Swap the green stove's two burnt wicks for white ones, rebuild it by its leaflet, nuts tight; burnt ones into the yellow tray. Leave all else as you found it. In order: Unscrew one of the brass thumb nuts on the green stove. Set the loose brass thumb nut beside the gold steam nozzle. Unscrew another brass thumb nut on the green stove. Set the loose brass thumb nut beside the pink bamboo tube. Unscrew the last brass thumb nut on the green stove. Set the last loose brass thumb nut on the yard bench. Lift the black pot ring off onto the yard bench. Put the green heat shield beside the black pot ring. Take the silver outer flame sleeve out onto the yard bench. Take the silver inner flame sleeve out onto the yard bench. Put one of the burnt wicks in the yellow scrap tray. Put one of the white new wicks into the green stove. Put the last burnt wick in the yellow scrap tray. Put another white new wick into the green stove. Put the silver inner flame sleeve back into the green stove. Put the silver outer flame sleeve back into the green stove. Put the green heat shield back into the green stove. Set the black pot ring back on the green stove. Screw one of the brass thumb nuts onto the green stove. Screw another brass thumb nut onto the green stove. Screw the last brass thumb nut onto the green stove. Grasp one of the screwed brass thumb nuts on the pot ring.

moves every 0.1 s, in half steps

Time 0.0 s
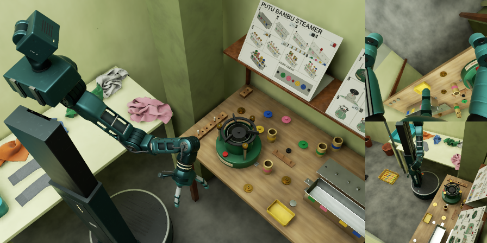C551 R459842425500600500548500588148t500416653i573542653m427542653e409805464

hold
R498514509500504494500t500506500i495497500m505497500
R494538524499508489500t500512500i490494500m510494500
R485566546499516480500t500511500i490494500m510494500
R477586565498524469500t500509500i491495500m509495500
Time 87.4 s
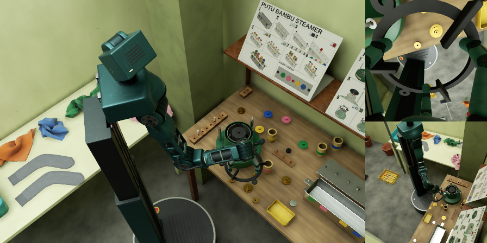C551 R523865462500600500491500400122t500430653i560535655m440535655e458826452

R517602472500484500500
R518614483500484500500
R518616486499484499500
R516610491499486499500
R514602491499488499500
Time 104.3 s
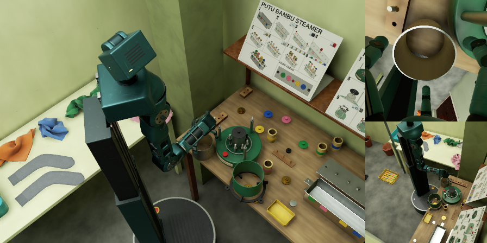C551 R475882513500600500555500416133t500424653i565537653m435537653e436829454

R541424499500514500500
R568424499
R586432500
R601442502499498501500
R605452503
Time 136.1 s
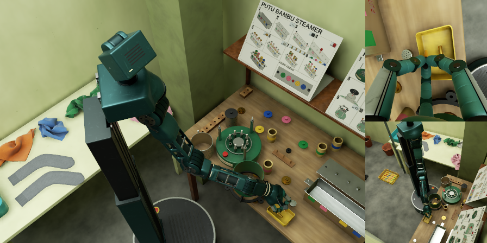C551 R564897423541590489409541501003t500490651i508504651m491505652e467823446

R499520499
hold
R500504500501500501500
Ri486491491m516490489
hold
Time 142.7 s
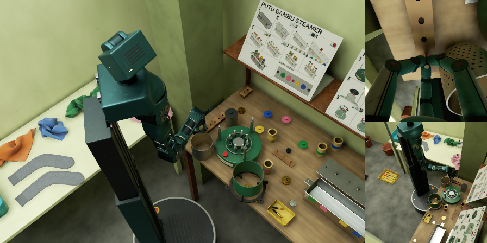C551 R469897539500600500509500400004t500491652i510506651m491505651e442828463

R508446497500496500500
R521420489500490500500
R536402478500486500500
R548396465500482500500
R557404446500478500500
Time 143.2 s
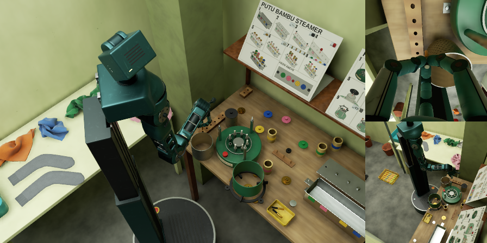C551 R477874533500600501520501402003t500491651i509505651m491505651e442828462

R558418426499476501500
R568436416497474500500
R580454416497468500500
R595478427497466500500
R609504447497470500500
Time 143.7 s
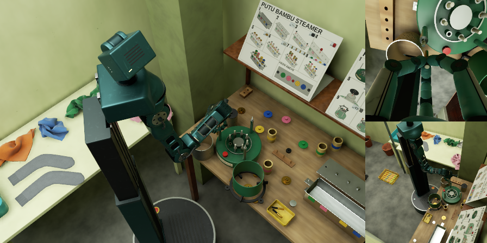C551 R498862513500600501545501411003t500491651i509505651m491505651e451827463

R602528468499478501500
R574548486499488501500
R542556495
R517552499
R501536499
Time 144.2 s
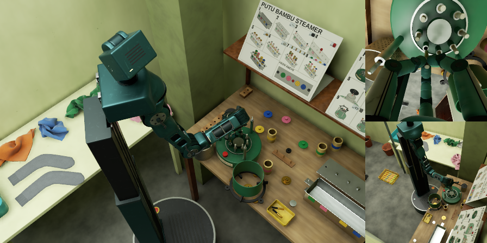C551 R512873510499600500551501414003t500491651i509505651m491505651e462824466

R497516500
hold
hold
hold
R500508500
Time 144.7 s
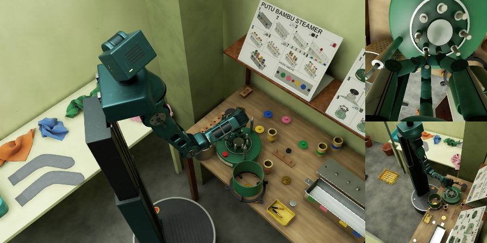C551 R511875510500600500551500414003t500491651i509505651m491505651e462824466

R499514499
R499518499
R500518500
R500520500
R500518500
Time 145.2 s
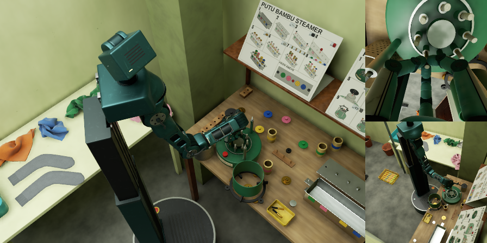C551 R511880510499600500551500414003t500491651i509505651m491505651e461824466

R500518500
R500518500
R500518500
R500516500
R500510500
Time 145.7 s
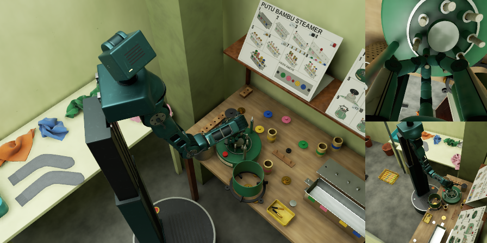C551 R511885510499600500551500414003t500491651i509505651m491505651e461824466

R500504500
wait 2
Rt500506497i492495495m508496495
R500500500t500499500i499500500m501500500
Ri501500500m499500500
Rt500499500i501501500m499501500
Rt500498500i502501500m498501500
R500496500t500497500i502501500m498501500
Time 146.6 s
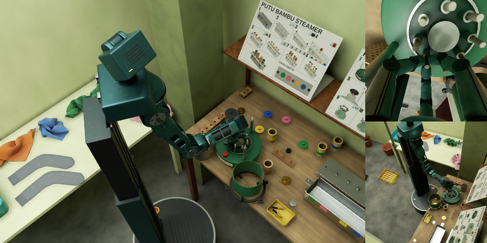C551 R511885510500600500551500414008t500489652i512507652m489506651e461824466

R500476500500502500500t500492500i506504500m494504500
R502456504500506500500i505503501m494503501
R507452522500518500500t500495501
R513458549500530500500t500497501
R517474583500540500500
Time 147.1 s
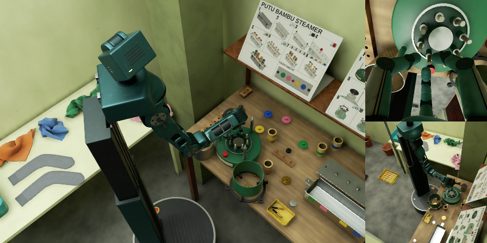C551 R513875517500600500537500407022t500480653i517510652m483510652e462824467

R518490605500548500500
R515500618500554500500
R511504620501556499500
R508508617501556499500
R503512610501554499500
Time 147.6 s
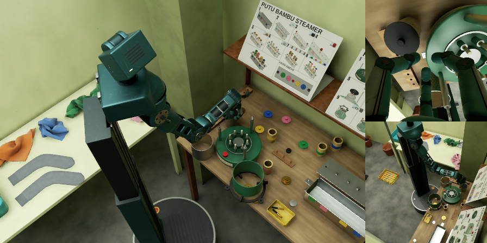C551 R516875544499600499494499400023t500480653i517510652m483510652e467818482

R502514588501544499500
R501516562503532497500
R502510531
R500504508501506499500
hold
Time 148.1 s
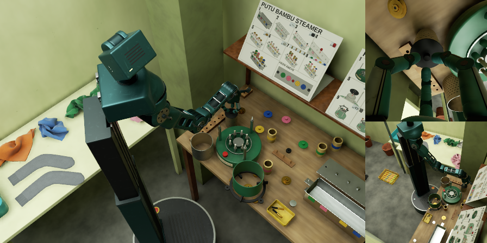C551 R517878558500600500470500405023t500480653i517510652m483510652e469813491

hold
R500500500
hold
R500504500t500495500i505503500m495503500
R500510500t500490500i510506500m490506500
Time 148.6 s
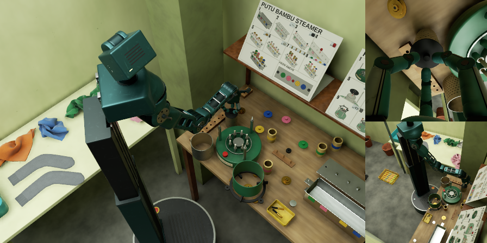C551 R517878558500600500470500405025t500478653i518510653m482510652e469814491

R499514499t500485500i514508500m486508500
R500514500t500483500i516509500m484509500
R500514500t500483500i516509500m484509500
R500514500t500483500i516509500m484509500
R500514500t500487500i512507500m488507500
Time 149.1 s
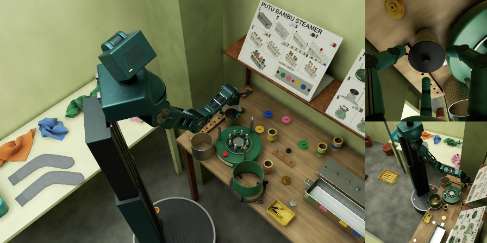C551 R517882558500600500470500405081t500451653i542524653m458524653e469813491

R500514500
R499518499
R500528500
R500534500
R500530500
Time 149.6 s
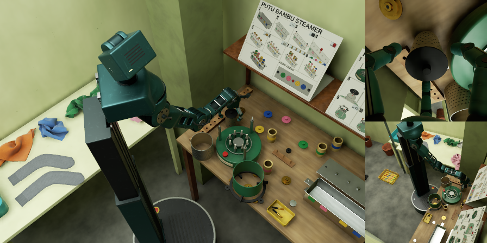C551 R516888558500600500470500405091t500446653i547527653m453527652e470812493

R501522499
hold
R500502500
hold
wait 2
Rt500502500i498499500m502499500
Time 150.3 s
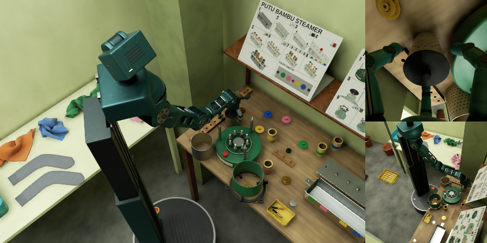C551 R516891558500600500470500405091t500446653i547527653m453527652e471811494

Rt500508500i493496500m507496500
Rt500511500i490494500m510494500
Rt500512500i490494500m510494500
Rt500511500i490494500m510494500
Rt500508498i490494498m510494498
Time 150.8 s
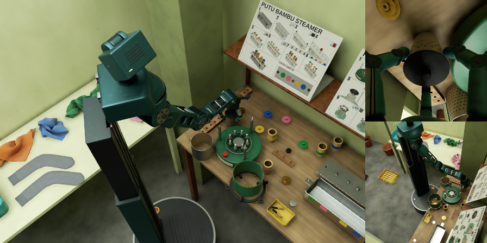C551 R516891558500600500470500405064t500460653i535520653m465520653e471811494

Rt500518494i478487492m522487492
Rt500528489i466480483m534480484
R500496500500498500500t500530488i464479481m536479482
R500476500500492500500
R501452499500486500500t500529489i465480483
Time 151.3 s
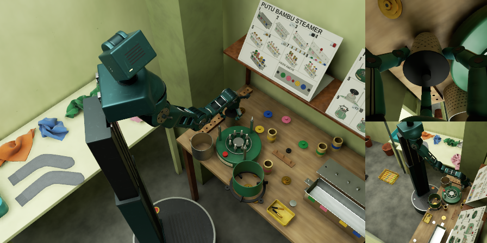C551 R516888558500600500473500404060t500462652i534519652m467519652e470812493

R505420488500478500500
R507398474500470500500
R510394450500466500500
R514406424499466501500
R516420404499468501500
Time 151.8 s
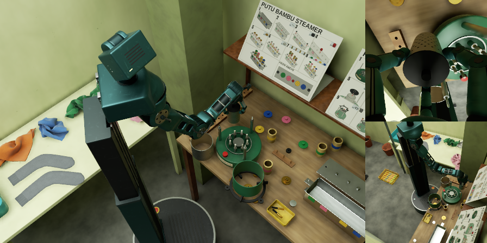C551 R519864546501600501500501400060t500462652i534519652m467519652e470816485

R517434394499468501500
R514454389499468501500
R512470390499470501500
R509486406499474501500
R506498427499478501500
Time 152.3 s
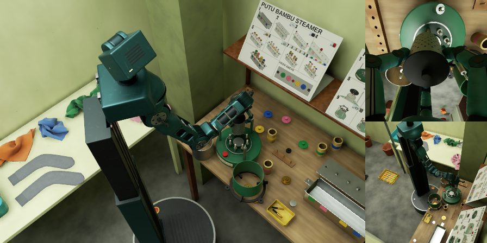C551 R522855519501600501526501403060t500462652i534519652m467519652e471819473

R505514453497480500500
R504524471497482500500
R501520487499488501500
hold
hold
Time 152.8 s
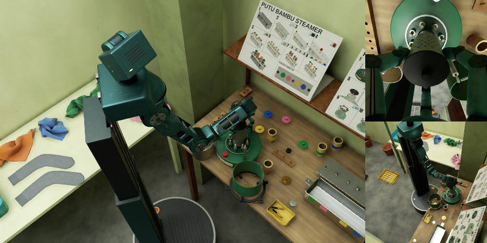C551 R522859514500600500536500407060t500462652i534519652m467519652e471820470

hold
hold
R499514499
R499532499
R499542499
R499540499
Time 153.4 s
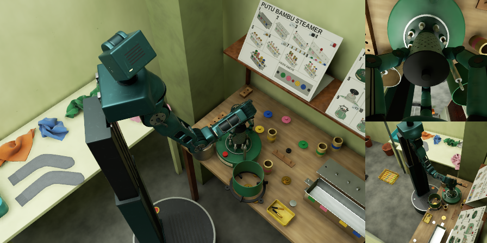C551 R522865514500600500536500407060t500462652i534519652m467519652e470820470

R500534500
R500528500
R500522500
R500518500
R500516500
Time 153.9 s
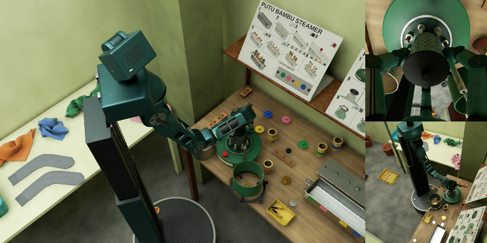C551 R522873514500600500536500407060t500462652i534519652m467519652e469821469

R500518500
R499518499
R499516499
hold
R500502500
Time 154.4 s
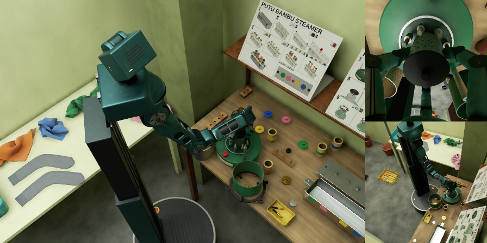C551 R522876514500600500536500407060t500462652i534519652m467519652e469821469

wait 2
Rt500522493i473483489m527484489
Rt500508499i490494498m510494498
Rt500499500i501500500m500500501
R500500500t500499500m499500500
Rt500499500i501501500m499501500
R500496500t500498500i501501500m499501500
R500478500500502500500t500495500i504502500m495503500
R499456499500504500500t500488500i510506500m490506500
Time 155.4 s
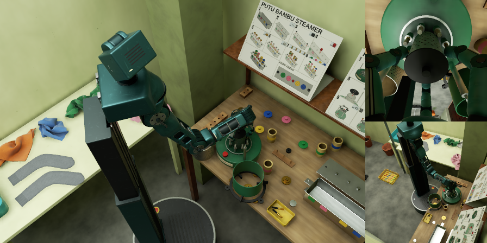C551 R522873514500600500535500406071t500455652i538522652m462522653e469821469

R493444499500506500500t500485500i513508500m486508500
R480442498500506500500t500483500i515509500m485509500
R450460496500508500500t500483500i515509500m485509500
R419480492499508501500t500483500i516509500m485509500
R396498490t500488500m489506500
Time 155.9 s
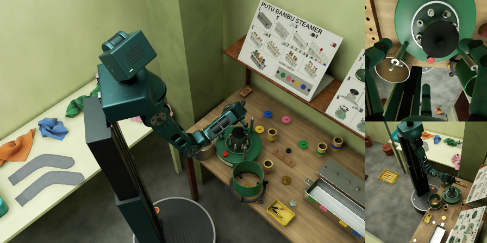C551 R510863513500600500529500404125t500428653i561535653m439535653e461824467

R389512492
R389528495500492500500
R395542500500482500500
R404552505500470500500
R414558509501462501500
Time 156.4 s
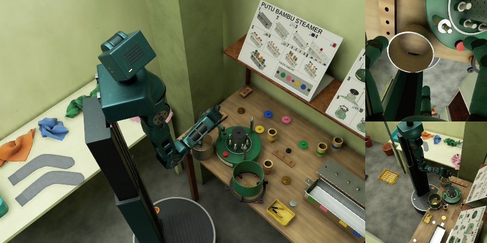C551 R482872513501600500544499410133t500425653i565537653m435537653e441828457

R434550511500464503500
R455534508500470503500
R478516507501482501500
hold
hold
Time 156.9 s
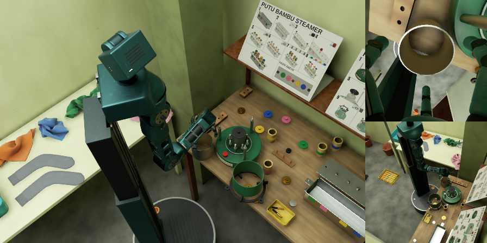C551 R474879514500600500559500420133t500425653i565537653m435537653e437829455

R501500499
hold
hold
R500516500
R500532500
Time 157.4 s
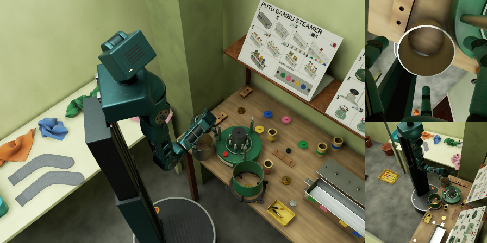C551 R474881514500600500559500419133t500425653i565537653m435537653e437829454

R500540500
R500536500
R500528500
R500520500
R500512500
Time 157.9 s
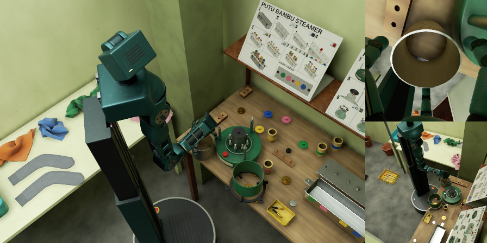C551 R474888514500600500559500419133t500425653i565537653m435537653e437829454

hold
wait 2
Rt500507500i496497500m503498500
Rt500513500i491495500m508495500
Rt500512500i490494500m509495500
Rt500507500i490494500m509495500
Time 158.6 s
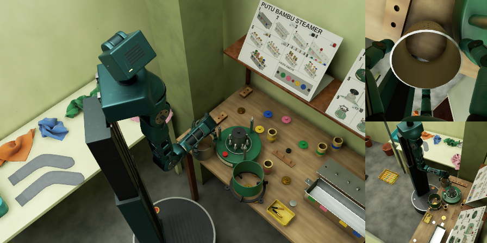C551 R474889514500600500559500419115t500435653i557533653m442534653e437829454

Rt500494500i499500500m499501500
Rt500505501i486492501m514492501
Rt500520501i470483498m530483498
Rt500531499i459476492m542476493
R500488500500504500500t500530498
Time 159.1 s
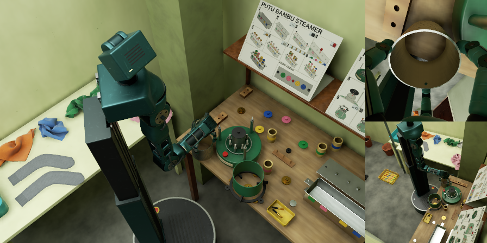C551 R474889514500600500559500419110t500435654i554531653m445532653e437829454

R500470500500510500500
R501444493500516500500
R502416480500524500500
R514400470500530500500
R536402463499532499500
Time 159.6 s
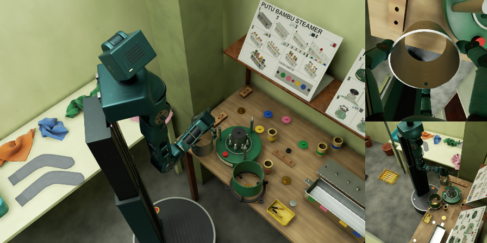C551 R475875512500600501547501412110t500435653i553531653m445532653e435829452

R559408464497534500500
R573414466499536501500
R583420470500536500500
R588422477499538499500
R593428495497536500500
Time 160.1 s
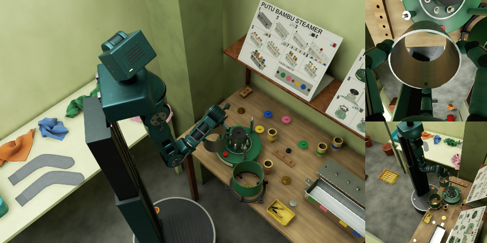C551 R494850502500600501514501401110t500435653i553531653m445532653e446828459

R597440517497528500500
R600460539500520500500
R599480554500512500500
R582504552
R554524538500502497500
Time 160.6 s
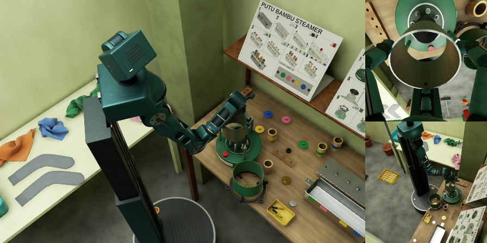C551 R518842511499600500497500400110t500435653i553531653m445532653e469821470

R528542520
R510554507501502499500
R500556500501502499500
R499550499
R500536500501502499500
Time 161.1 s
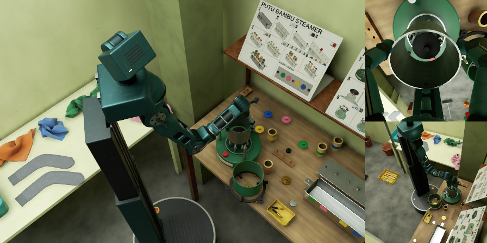C551 R522854514500600500495500400110t500435653i553531653m445532653e467822469

R500518500
hold
hold
hold
hold
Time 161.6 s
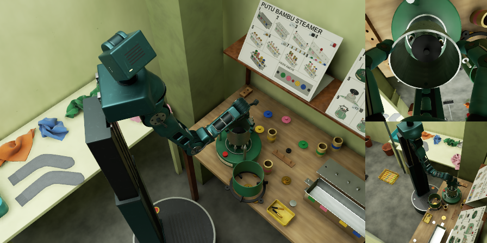C551 R522857514500600500494500400110t500435653i553531653m445532653e466822469

R501516499
R501532499
R501540499
R501538499
R500534500
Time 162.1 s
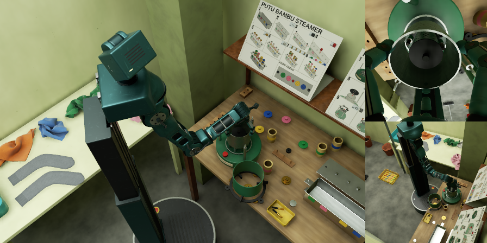C551 R523864514500600500495500400110t500435653i553531653m445532653e464823468

R500528500
R500522500
R500518500
R500518500
R499518499
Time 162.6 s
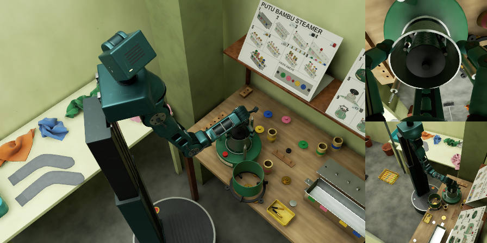C551 R523871514500600500495500400110t500435653i553531653m445532653e463823467

R499518499
R500514500
R500508500
hold
hold
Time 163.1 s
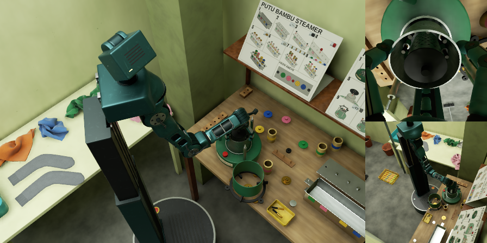C551 R522874514500600500495500400110t500435653i553531653m445532653e463824467

Rt500515500i480488499m521488499
Rt500501500i500500501m500500501
Rt500499500i501500500m499500500
Rt500499500i501501500m499501500
Rt500499500i501501500m499501500
R500496500t500498500i502501500m498501500
R500478500500502500500t500491500i508505500m492504500
R501458499500506500500t500488499i512507499m488507499
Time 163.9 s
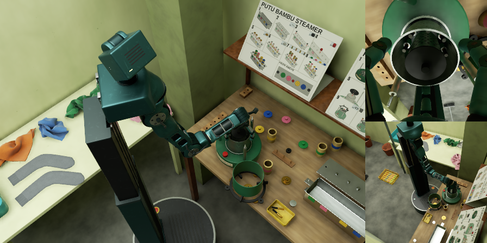C551 R523871514500600500493500400127t500427653i561535653m438536654e463824467

R503452484500510500500t500486499i514508499m487507499
R506456463500514500500
R512472430500514500500t500496500i505503500
R517488403499516501500
R518500387499516501500
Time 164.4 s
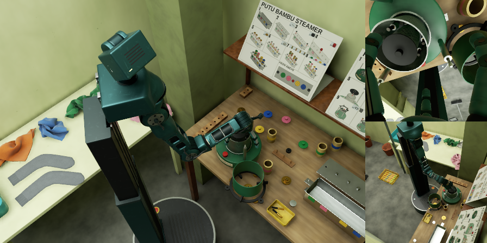C551 R525863497500600500481500402148t500416652i573542653m427542652e462825462

R519504386499514501500
R518506387499510499500
R515510387
R508514389497492500500
R503514395499480501500
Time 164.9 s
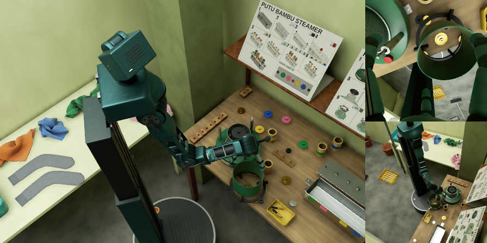C551 R529865470500600500477500403148t500416652i573542653m427542652e461825454

R498512418500474500500
R497512444500476500500
R496508472497484500500
hold
hold
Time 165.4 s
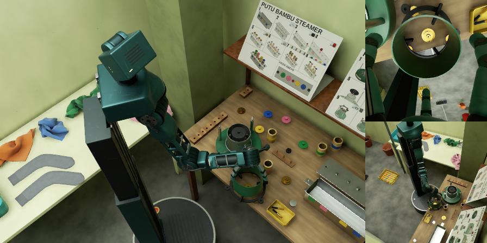C551 R528867457500600500493500400148t500416652i573542653m427542652e463825450

hold
R503524500
R501548499
R500550500
R500536500
